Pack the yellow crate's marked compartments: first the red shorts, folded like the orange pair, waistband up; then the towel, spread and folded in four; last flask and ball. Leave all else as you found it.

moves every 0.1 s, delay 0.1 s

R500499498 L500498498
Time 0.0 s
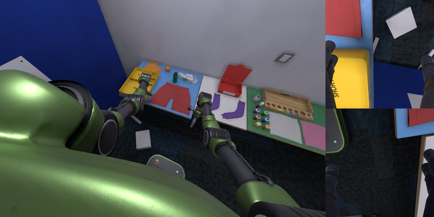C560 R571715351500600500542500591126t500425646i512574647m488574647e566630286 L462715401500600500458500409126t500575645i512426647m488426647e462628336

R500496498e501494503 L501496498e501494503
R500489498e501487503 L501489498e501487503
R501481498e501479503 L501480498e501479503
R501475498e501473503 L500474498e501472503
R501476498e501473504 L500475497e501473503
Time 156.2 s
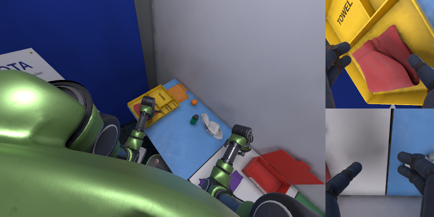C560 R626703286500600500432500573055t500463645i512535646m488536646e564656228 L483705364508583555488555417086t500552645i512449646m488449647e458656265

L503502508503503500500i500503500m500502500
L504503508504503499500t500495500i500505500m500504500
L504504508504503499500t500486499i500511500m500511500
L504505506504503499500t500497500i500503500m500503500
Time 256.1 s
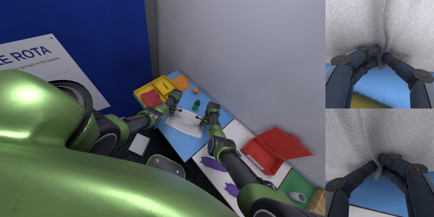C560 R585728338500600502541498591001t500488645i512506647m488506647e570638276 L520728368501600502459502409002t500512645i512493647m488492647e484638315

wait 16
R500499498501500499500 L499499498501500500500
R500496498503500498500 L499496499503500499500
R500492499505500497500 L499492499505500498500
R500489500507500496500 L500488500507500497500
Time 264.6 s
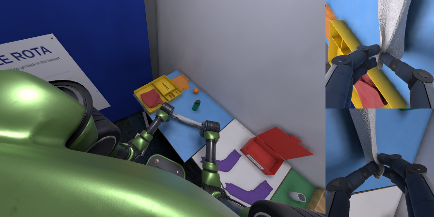C560 R582709329527575560531434568000t500490644i512505647m488506647e555656224 L516709359527575561470566432001t500510644i512493648m488491648e455656270

R491518480502500499500 L490519480502501499500
R491519480502500499500 L491519480502501499500
R491518481502500499500 L491519480502500499500
R491517481 L492517481
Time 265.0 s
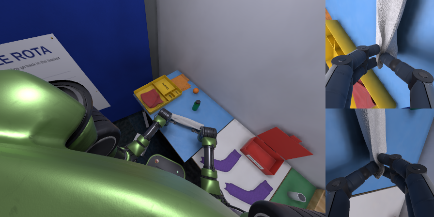C560 R579715323528573562530432567000t500490644i512505647m488506647e554656216 L513715354528573562470568433001t500510644i512493648m488491648e450656263

R492517481 L491516481
R492515482 L492515482500500500500
R493514483499500500500 L492514483499500500500
R493512484 L493513485
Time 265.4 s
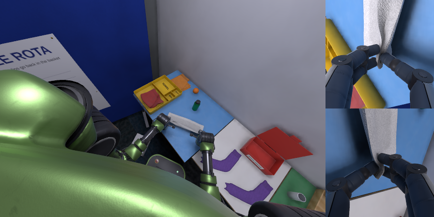C560 R577720318528572563530431566000t500490644i512505647m488506647e553655211 L511720348528572563470569434001t500510644i512493648m488491648e446655259

R493511485498500501500 L493512485498500501500
R494510487 L494510487
R495508489498500501500 L495507489
L496505492
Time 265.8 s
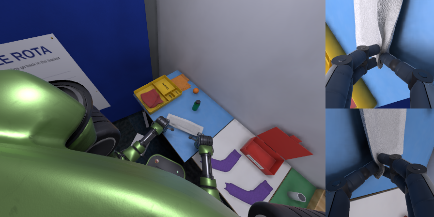C560 R575724314528574562530432567000t500490644i512505647m488506647e553655207 L509724344527574562470567433001t500510644i512493648m488491648e444655257

R498503495
hold
hold
hold
R499498498499500501500 L500498499498500501500t500479489i500520489
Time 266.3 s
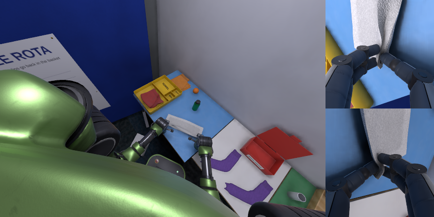C560 R574725312528575561531433568000t500490644i512505647m488506647e553654207 L508725342527574561470567432001t500510644i512493648m488491648e443654256

R499497497498500501500t500512494i500490494m500491494 L499498498497500501500t500488494i500511493m500511494
R499497497497500502500t500495499i500509498m500508498 L499497497496500501500t500505500i500493498m500494498
R498497497496500502500t500482501i500517499m500517499 L498497496496500502500t500518501i500483499m500483499
R498497496496500502500t500480502i500521500m500521500 L498496496496500502500t500520502i500480500m500482500
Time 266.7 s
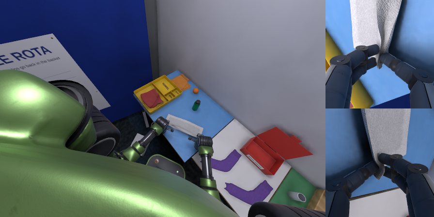C560 R574725312527576559531435569001t500490643i512507646m488508646e553654207 L508725342527576560469565431003t500510644i512491647m488489647e444654256

R498497496495500502500t500485502i500517501 L498496496496500502500t500515501m500486500
R498497496496500502500t500494501i500509501m500508501 L499497496496500502500t500506500i500493500m500494500
R498496496496500502500t500499500i500503500m500502500 L498497495496500502500t500501500
R497496495497500501500 L497495492497501502500
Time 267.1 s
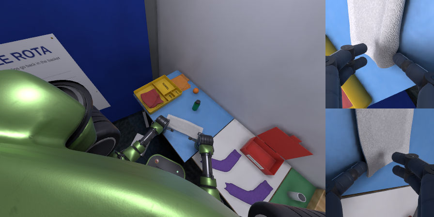C560 R573724311525579556533439572040t500471646i512527647m488528646e553655208 L507724341525579556468561428040t500530645i512472647m488472647e444655257

R496496493 L494493488498502502500
R495496491 L493492484500503502500
R494495489 L492491483501503502500
R495495488 L494491484501504503500
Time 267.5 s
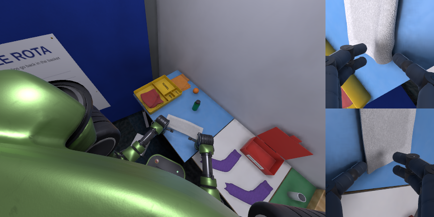C560 R572723309524581554533441574039t500471645i512528646m488528646e553655207 L506722338524581554465559427040t500529645i512472647m488472647e443654256

R496494488 L498490488501506504500
R498493489 L501490491501509506500
R499493489 L505490495502511507500
R502492490501500501500 L507490497502513509500
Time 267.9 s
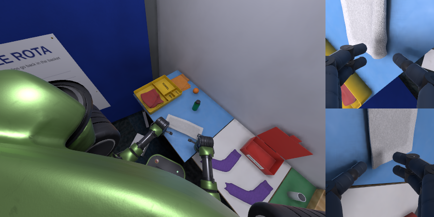C560 R571721306524581554533441574039t500471645i512528646m488528646e553654204 L505719334524581553459558430040t500529645i512472647m488472647e441654254

R506491491501501502500 L509489499502514509500
R511489492502502502500 L510489500502515510500
R514488492502502503500 L512489501502515510500
R518487493502503503500 L514489503503516511500
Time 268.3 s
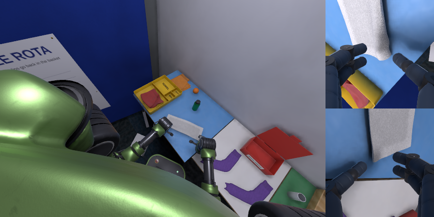C560 R572719303523581554535441573039t500471645i512528646m488528646e552653201 L507716333524582551444555438040t500529645i512472647m488472647e441654257

R521485494502503503500 L515490504503516511500
R525484496502503503500 L516491504503517511500
R527483496503503503500 L517492505502517511500
R529483497503503503500 L518493504502518512500
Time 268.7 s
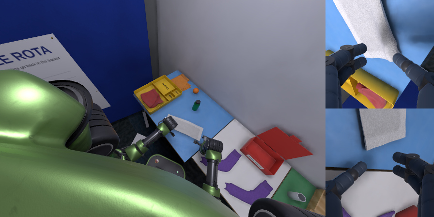C560 R579714301522580555539441571039t500471645i512528646m488528646e548653200 L512713334523584550428549451040t500529645i512472647m488472647e445655261

R531484498503503503500 L518495504502518512500
R531485498502503503500 L518496504500518511500
R531486498502503503500 L518498503498518511500
R530487497502503503500 L518498503496518510500
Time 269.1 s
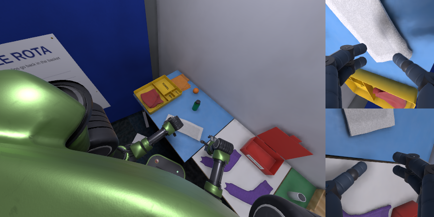C560 R588709300521579557543440567039t500471645i512528646m488528646e545653204 L518712336522586547414539467040t500529645i512472647m488472647e450656266

R528489497503503503500 L518499503495518510500
R526491497 L519499503494518509500
R524492497502502502500 L520499503494518509500
R523493497502501502500 L520500503494518509500
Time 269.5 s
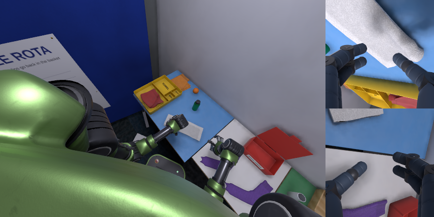C560 R597706300520579558547440565039t500471645i512528646m488528646e544654208 L523712337520590538406528484040t500529645i512472647m488472647e457656271

R523494497502501503500 L520500503494518509500
R522494497502501503500 L520500503495518509500
R521495497502501503500 L521500503495517509500
R520495497502501502500 L520500503495516508500
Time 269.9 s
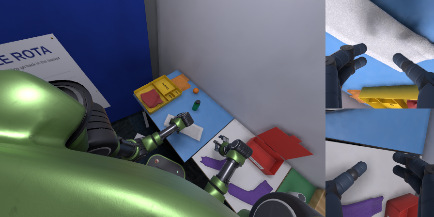C560 R604704299518578560550440563039t500471645i512528646m488528646e545655213 L530712338518594528402518501040t500529645i512472647m488472647e464655275

R519496498502500502500 L520500503495516508500
R518496498502500502500 L519500503495515508500
R516496498502500502500 L519501503495514507500
R515497498502500502500 L518501503496513507500
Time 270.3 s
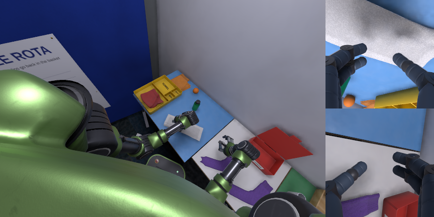C560 R611703299516577561552440561039t500471645i512528646m488528646e547655217 L536712339513597520402510518040t500529645i512472647m488472647e472654280

R514497499502501502500 L517501503496513506500
R513498499 L516501502496512506500
R512498499501501502500 L515501502497511505500
R511499499501500502500 L513501502497510505500
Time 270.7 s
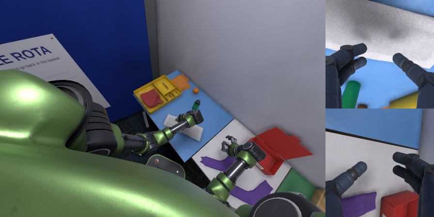C560 R615702298515576563553440560039t500471645i512528646m488528646e550656219 L542713339508599514405504531040t500529645i512472647m488472647e479652283

R509499499 L512501502497508504500
L508500501498506503500
L504500500
hold
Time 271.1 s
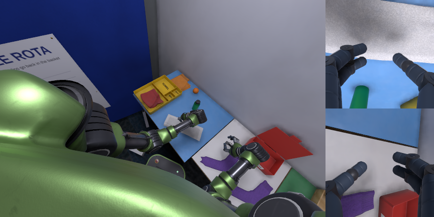C560 R618702298513576564555441559039t500471645i512528646m488528646e552656221 L546713340505599510408500540040t500529645i512472647m488472647e484650286

hold
hold
hold
hold
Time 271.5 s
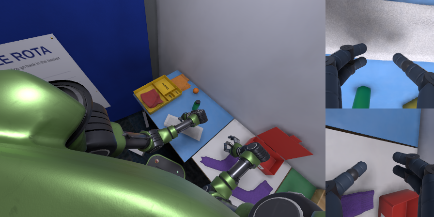C560 R619702298513576564555441559039t500471645i512528646m488528646e552656221 L546713340504599509409500541040t500529645i512472647m488472647e485649286

L498500500
hold
L498500500
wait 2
L498502499t500508500i500492500m500492500
L497505499499500500500
L496508498498500501500
L496510497497500501500
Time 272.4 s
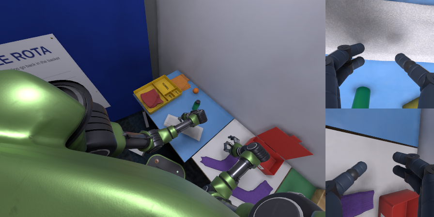C560 R619702298513576564555441559039t500471645i512528646m488528646e552656221 L546714340504599509409500541050t500535645i512467647m488467647e484649286

L496512497496500501500
L496514497496500502500
L496515497495500502500
L496516497496500502500
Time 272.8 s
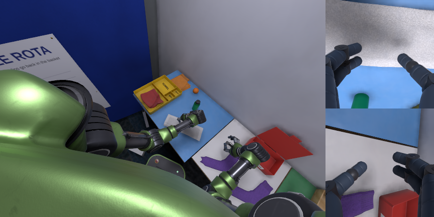C560 R619702298513576564555441559039t500471645i512528646m488528646e552656221 L545718339503600506409500541055t500537645i512465647m488465647e485649287

L497516498496500501500
L498516498
L498515498498500499500
L498514498
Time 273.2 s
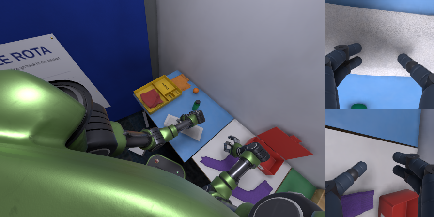C560 R619702298513576564555441559039t500471645i512528646m488528646e552656221 L544723339501600501409500541055t500537645i512465647m488465647e487648288

L498512498499500499500
L499510499
L499507499
hold
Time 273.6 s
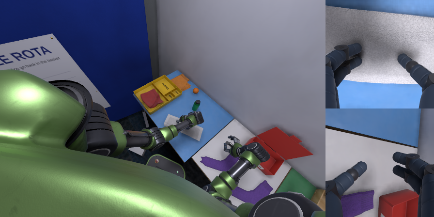C560 R619702298513576564555441559039t500471645i512528646m488528646e552656221 L544727338502600500409501541055t500537645i512465647m488465647e487648289

hold
R499499500
hold
Lm500499500
Lt500496500i500504500m500504500
Lt500495500i500505500m500505500
hold
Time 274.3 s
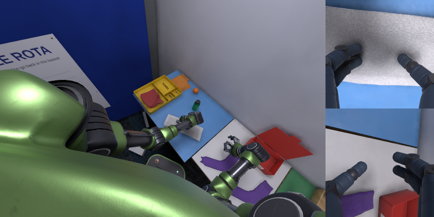C560 R619702298513576564554441559039t500471645i512528646m488528646e552656222 L544728338502600500409502541053t500536645i512466647m488466646e488648289

Lt500495500i500505500m500505500
Lt500495500i500505500m500505500
Lt500495500i500505500m500505500
Lt500495500i500505500m500505500
Lt500495500i500505500m500505500
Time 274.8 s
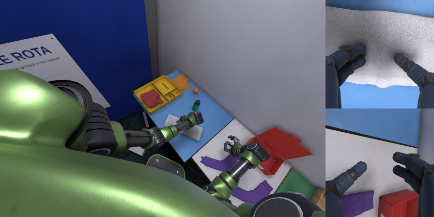C560 R619702298513576564554441559039t500471645i512528646m488528646e552656222 L544728338502600500409502541042t500531645i512471647m488471647e488648289

Lt500495500i500505500m500505500
Lt500495500i500505500m500505500
Lt500495500i500505500m500505500
Lt500495500i500505500m500505500
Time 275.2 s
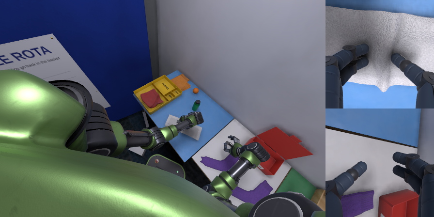C560 R619702298513576564555441559039t500471645i512528646m488528646e552656222 L544728338502600500409502541032t500525645i512476647m488476647e488648289

Lt500495500i500505500m500505500
Lt500495500i500505500m500505500
Lt500495500i500505500m500505500
Lt500495500i500505500m500505500
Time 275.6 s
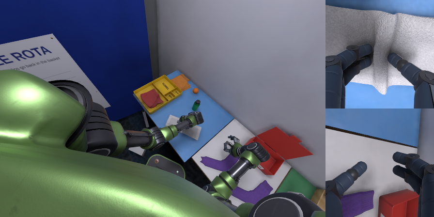C560 R619702298513576564555441559039t500471645i512528646m488528646e552656222 L544728338502600500409502541022t500520645i512481647m488481647e488648289

Lt500495500i500505500m500505500
Lt500494500i500506500m500506500
Lt500499500i500506500m500506500
Li500507499m500506499
Li500507499m500507499
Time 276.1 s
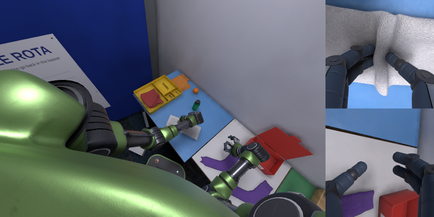C560 R619702298513576564554441559039t500471645i512528646m488528646e552656222 L544728338502600500409502541015t500517646i512485648m488486647e488648289

Lt500499499i500507499m500507499
Li500507499m500506499
Li500504499m500507499
Li500502499m500507499
Lt500498499m500507499
Lt500496498i500505498m500504498
Lt500490497i500509497m500508496
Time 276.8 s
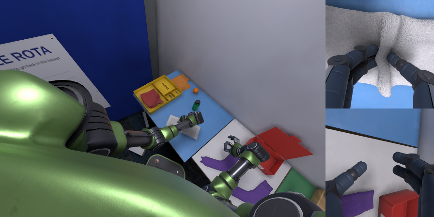C560 R619702298513576564555441559039t500471645i512528646m488528646e552656222 L544728338502600500409502541012t500520646i512490647m488492648e488648289

Lt500484494i500513495m500512494
Lt500483494i500513495m500512494
hold
Lt500485494
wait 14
L499497500
L499491500501500500500
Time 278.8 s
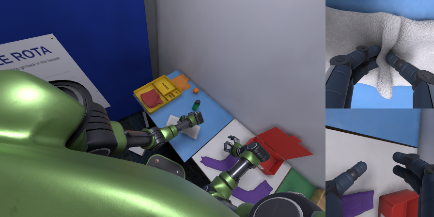C560 R619702298513576564555441559039t500471645i512528646m488528646e552656222 L544728338502600500409502541006t500517645i512493646m488494646e488648289

L498485501502500499500
L498481501503500499500
L498477502504500499500
L498475503504500499500
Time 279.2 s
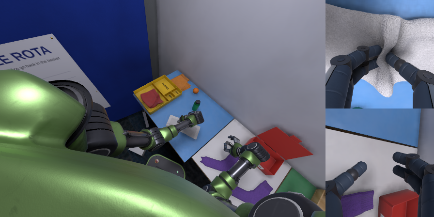C560 R619702298513576564555441559039t500471645i512528646m488528646e552656221 L544725339502600501409501541006t500517645i512494646m488494646e486648288

L497473504504500499500
L496472505505500499500
L495470507506499498500
L494469509506499497500
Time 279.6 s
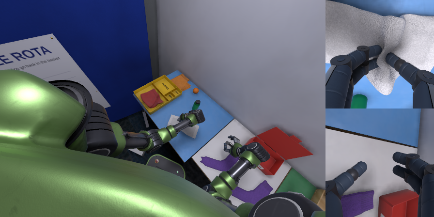C560 R619702298513576564555441559039t500471645i512528646m488528646e552656221 L543717340503600506409501541006t500517645i512494646m488494646e483650286

L492469511507498497500
L490468513507498497500
L489468515507498497500
L488469516507498497500
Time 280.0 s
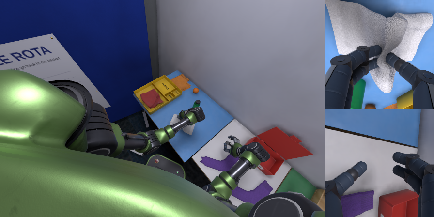C560 R619702298513576564555441559039t500471645i512528646m488528646e552656221 L542707343506599513408501540005t500517645i512494646m488494646e480651285

L488470517506498497500
L487470518505499497500
L486470518503499497500
L485471519
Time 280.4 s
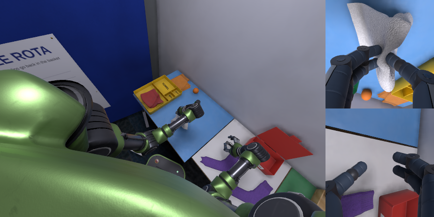C560 R619702298513576564555441559039t500471645i512528646m488528646e552656221 L538698349509598520408501538005t500517645i512494646m488494646e477652284

L485472519501499498500
L485473519
L484475519500499498500
L484476519
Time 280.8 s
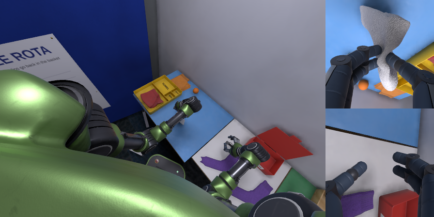C560 R619702298513576564554441559039t500471645i512528646m488528646e552656221 L534689355511597521407503537005t500517645i512494646m488494646e476652286

L484477519500500498500
L484478518501500498500
L484480518
L484482517501499498500
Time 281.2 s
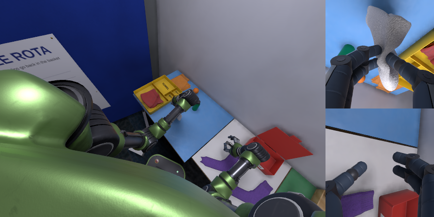C560 R619702298513576564554441559039t500471645i512528646m488528646e552656221 L529682361513597521407505537005t500517645i512494646m488494646e476651288

L485484516
R499499499 L486485515i500509496
L487487513
L489489511
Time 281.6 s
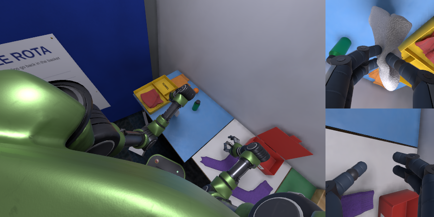C560 R619702298513576564554441559039t500471645i512528646m488528646e552656221 L525676366515597521407506536005t500517645i512494646m488494646e476651290

L492492507
L495495504
hold
L498499500500500499500
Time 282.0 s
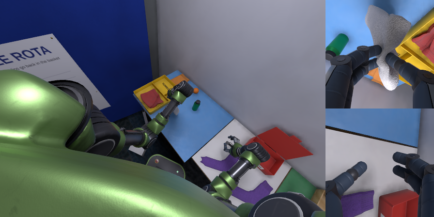C560 R619702298513576564554441559039t500471645i512528646m488528646e552656221 L522674369515597522407506536005t500517645i512494646m488494646e476651292

hold
hold
hold
hold
